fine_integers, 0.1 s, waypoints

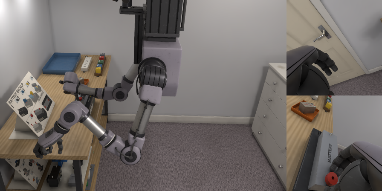R 483 -343 151, 0 1 -100, -37 -93 -1, 33, tips 15 23 124, 23 72 125, 5 70 124, -12 41 60, -27 38 55. L 469 349 281, -1 0 -100, -96 -26 0, 60, tips 15 -9 124, 24 -84 125, 5 -84 125, -11 -40 66, -27 -37 59. Base. Camera 110 1257 1099, -3 -87 -50, -100 1 4
48275,-34251,15065,-30791,5962,15,3263,1537,2317,12393,2274,7197,12499,500,6962,12447,-1151,4088,5995,-2726,3820,5481,46931,34948,28122,24948,-19063,-81,5985,1504,-931,12401,2387,-8402,12524,500,-8430,12479,-1128,-3978,6591,-2697,-3723,5939,0,0,0

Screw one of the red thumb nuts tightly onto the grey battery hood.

48371,-34295,14969,-30877,5484,16,3447,1542,2221,12392,2321,7254,12485,500,7014,12442,-1159,4029,6340,-2742,3778,5753,46975,34865,28186,24948,-19064,-84,6008,1511,-909,12400,2431,-8417,12525,500,-8447,12482,-1145,-3960,6630,-2727,-3714,5855,-15,66,7
